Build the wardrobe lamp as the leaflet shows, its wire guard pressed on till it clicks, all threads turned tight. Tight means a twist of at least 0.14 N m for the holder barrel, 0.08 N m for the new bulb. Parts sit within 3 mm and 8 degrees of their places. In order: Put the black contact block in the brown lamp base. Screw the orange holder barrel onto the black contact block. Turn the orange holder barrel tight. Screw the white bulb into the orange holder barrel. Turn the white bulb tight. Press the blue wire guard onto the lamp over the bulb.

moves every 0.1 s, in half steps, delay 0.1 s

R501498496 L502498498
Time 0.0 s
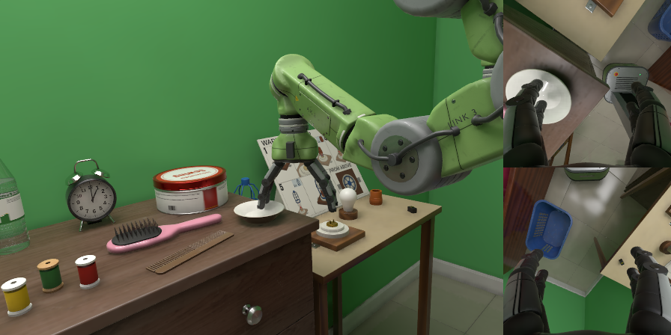C513 R653542469500600500405500530126t518426647i518574647m482574647r482426647e654494393 L522559421500600500595500470126t518574647i518426647m482426647r482574647e556524358

R501494496 L502494498
R502480498e500482502 L502480498e500482502
R502462498e500466502 L501464496e500466502
R501448496e500452502 L501448496e500452502
R501448494e500450502 L501446496e498450502
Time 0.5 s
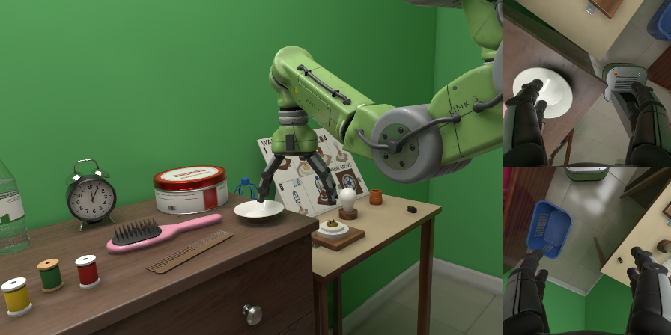C513 R653535469500600500405500530126t518426647i518574647m482574647r482426647e654488393 L522553421500600500595500470126t518574647i518426647m482426647r482574647e556518358

R501448496e500450502 L500448498e498450502
R502450498e500450502 L502450498e498452502
R502452498e500450502 L502450498e498452502
R502460498e500456500 L502458498e500460502
R501474496e502468500 L502474498e500472500
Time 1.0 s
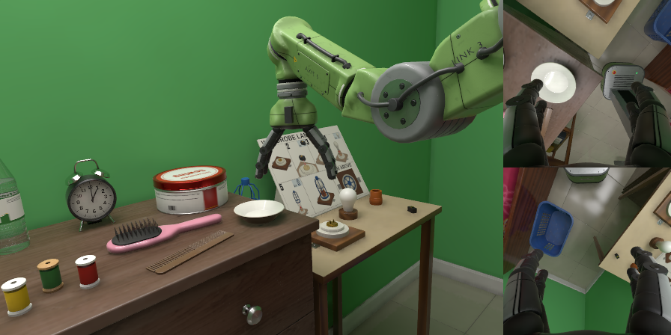C513 R653523469500600500405500530126t518426647i518574647m482574647r482426647e654475394 L522540421500600500595500470126t518574647i518426647m482426647r482574647e556505358

Le500488498
hold
hold
hold
hold
B501500502
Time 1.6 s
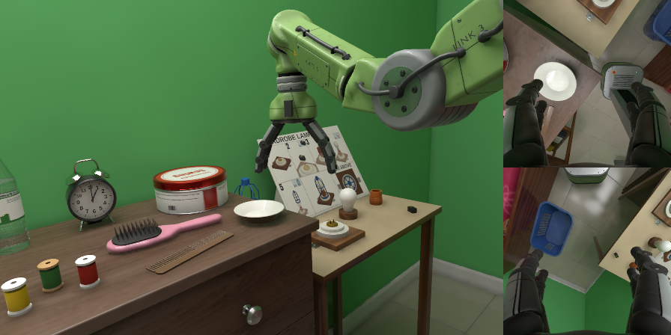C513 R653522469500600500405500530126t518426647i518574647m482574647r482426647e654474393 L522539421500600500595500470126t518574647i518426647m482426647r482574647e556504358

B505501509
B510502521
L500498500 B516504534
B521505545
B527506555
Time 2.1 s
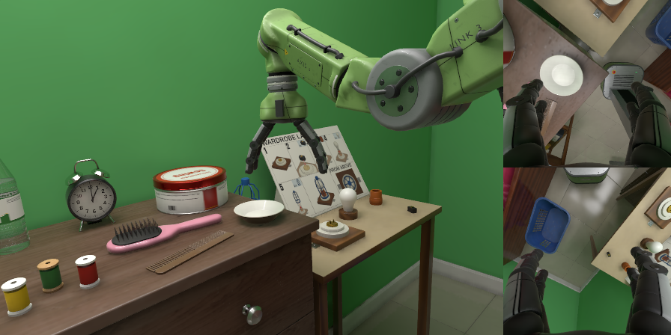C513 R640522479500600500402500522126t518426647i518574647m482574647r482426647e648474404 L514539419500600500598500479126t518574647i518426647m482426647r482574647e553504360

B531508563
B534509571
B536510577
B538510581
B539511583
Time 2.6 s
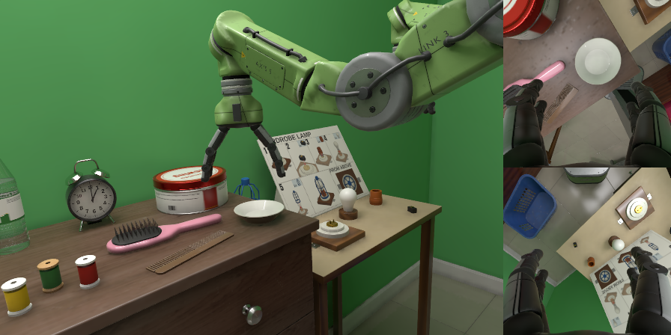C513 R597522502500600500400500496126t518426647i518574647m482574647r482426647e623474430 L490539412500600500600500504126t518574647i518426647m482426647r482574647e543504364

B539511583
B539511582
B537510578
B534509572
B531508565
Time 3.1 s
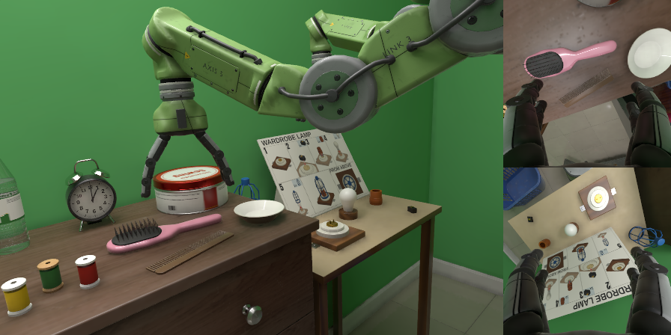C513 R544522513501600500405500468126t518426647i518574647m482574647r482426647e590474451 L466539397500600500595500532126t518574647i518426647m482426647r482574647e532504365

B527506557
B522505547
B517504535
B511503523
B505501511
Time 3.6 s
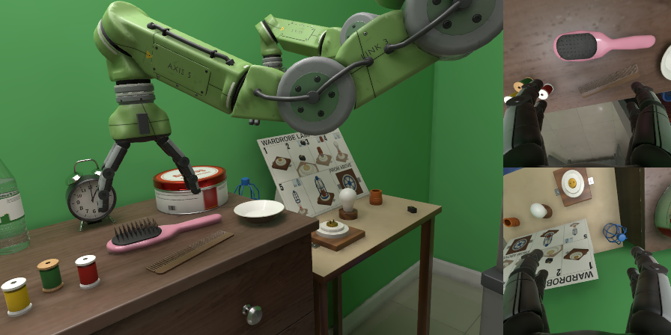C513 R514522512501600500411501454126t518426647i518574647m482574647r482426647e569474459 L455539385500600500589500546126t518574647i518426647m482426647r482574647e525503364

hold
hold
hold
hold
hold
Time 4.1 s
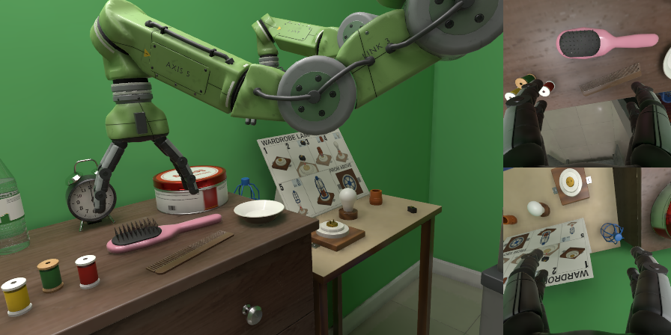C513 R514521512500600500411500454126t518426647i518574647m482574647r482426647e569474459 L456539385500600500589500546126t518574647i518426647m482426647r482574647e525504364

R500500500
hold
hold
hold
hold
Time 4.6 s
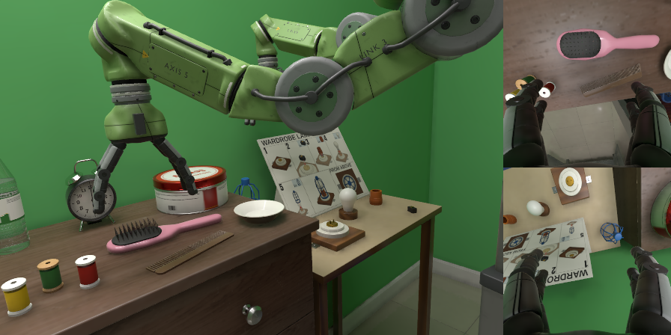C513 R514522512500600500411500454126t518426647i518574647m482574647r482426647e569474459 L455539385500600500589500546126t518574647i518426647m482426647r482574647e525504364

hold
hold
hold
hold
R522508500t500504500i500496500m500496500r500504500
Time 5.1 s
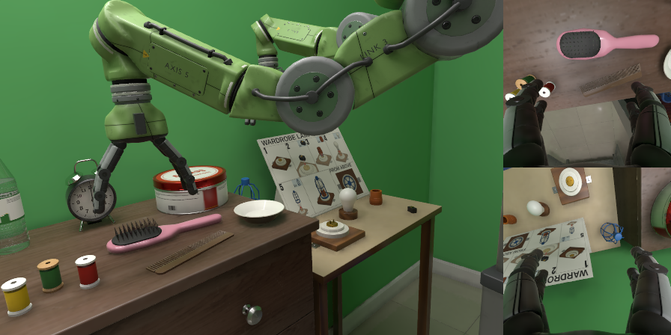C513 R514522512500600500411500454126t518426647i518574647m482574647r482426647e569474459 L455539385500600500589500546126t518574647i518426647m482426647r482574647e525504364

R545520501500502500500t500509500i500491500m500491500r500509500
R571536503500504500500t500511500i500489500m500489500r500511500
R590546506500504500500t500510500i500489500m500489500r500511500
R605556508500506500500t500507500i500489500m500489500r500511500
R609560509500508500500t500506500i500489500m500489500r500511500
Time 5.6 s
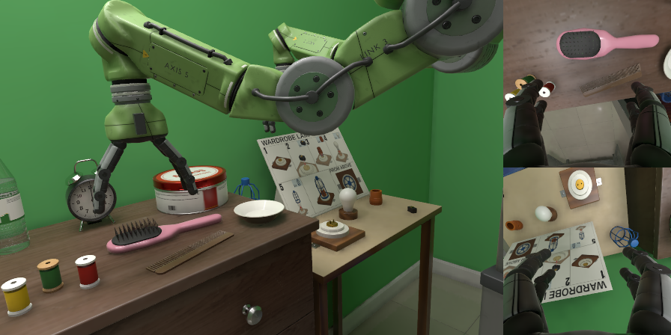C513 R531531513500600500410500456101t518441647i518558647m482558647r482442647e581486455 L456539385500600500589500546126t518574647i518426647m482426647r482574647e525503364

R610560507500508498500t500505500i500489500m500489500r500511500
R610560507500508498500t500506500i500489500m500489500r500511500
R610560507500508498500t500507500i500489500m500489500r500511500
R610562507498508498500t500508500i500489500m500489500r500511500
R608560507500508498500t500509500i500489500m500489500r500511500
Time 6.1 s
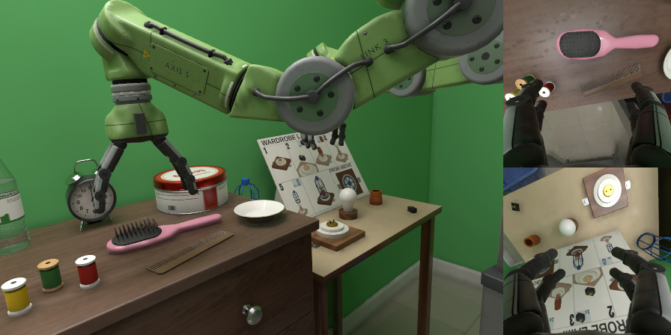C513 R559547515500600500407500463074t518451647i518541647m482541647r482459647e597500449 L456539385500600500589500546126t518574647i518426647m482426647r482574647e525503364

R608560507500510500500t500509500i500489500m500489500r500511500
R611560509500510500500t500509500i500495500m500495500r500505500
R610560507500508498500t500510500i500495500m500495500r500505500e546528481
R608560507500508498500t500501499i500497499m500497499r500503499e544524481
R608560507500508498500t500511498i500480495m500480495r500520495e540524484
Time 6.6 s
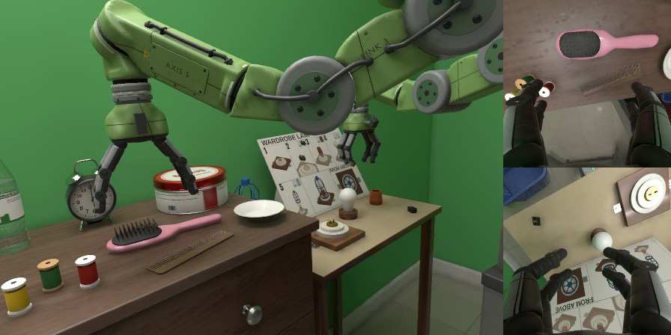C513 R587563517500600500405500470050t518464647i518531647m482531647r482469647e610509444 L456539385500600500589500546126t518574647i518426647m482426647r482574647e525503364

R608562507500508500500t500503500i500499500m500499500r500501500e539524488
R606562507502508500500t500504500
R604566506502508498500t500501501
R600568506502508498500
R586574505502506500500t500501500
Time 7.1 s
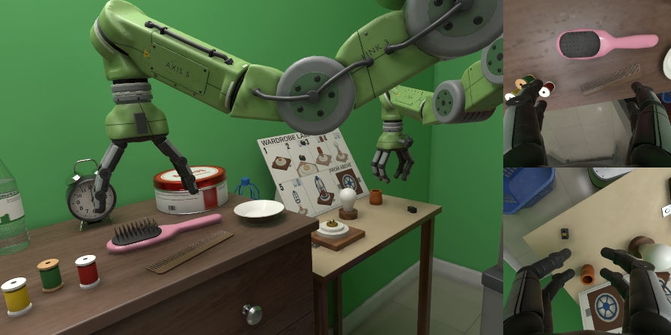C513 R614579519500600499403500477043t518470647i518529647m482529647r482471647e619515442 L456539385500600500589500546126t518574647i518426647m482426647r482574647e525504364

R567574503502506500500
R541564502
R518546501
R504526499
hold
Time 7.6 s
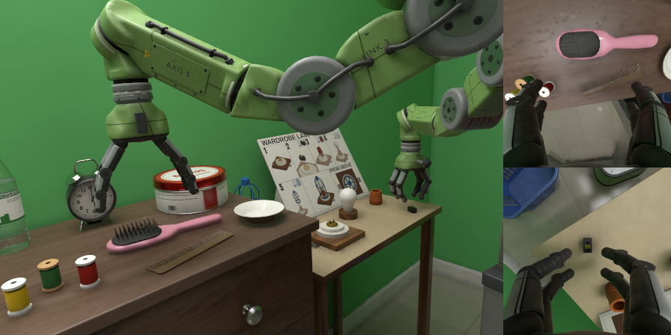C513 R624594519500600500402500480043t518470647i518529647m482529647r482471647e622519443 L456539385500600500589500546126t518574647i518426647m482426647r482574647e525504364

hold
hold
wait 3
R502498498
hold
hold
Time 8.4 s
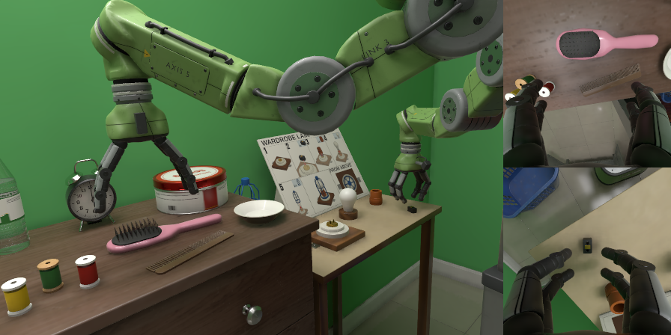C513 R624594519500600500402500480043t518470647i518529647m482529647r482471647e622519443 L456539385500600500589500546126t518574647i518426647m482426647r482574647e525504364

hold
R500514498t500505500i500495500m500495500r500505500
R499532496
R499538496t500505500i500495500m500495500r500505500
R500530498500500500500t500501500
R500516500t500506499i500491498m500491498r500509498
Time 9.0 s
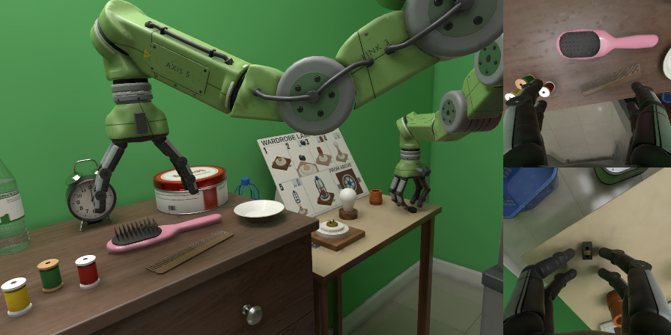C513 R624601519500600500402500480032t518476646i518524647m482524647r482476647e622520444 L456539385500600500589500546126t518574647i518426647m482426647r482574647e525504364

Rt500502500i500498500m500498500r500502500
Rt500505499i500493498m500493498r500507498
Rt500501501i500499501m500499501r500501501
Rt500504501i500497501m500497501r500503501
Rt500504501i500497501m500497501r500503501
